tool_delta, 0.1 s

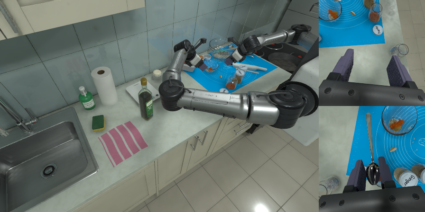R 439 637 950, -41 85 32, 58 -2 81, 27. L 237 588 850, 68 70 22, 32 -2 -95, 67. Base. Camera 1756, -1 75 67, 100 1 0

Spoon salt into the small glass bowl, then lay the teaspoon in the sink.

R499476499508504483497 L491509502498514501497
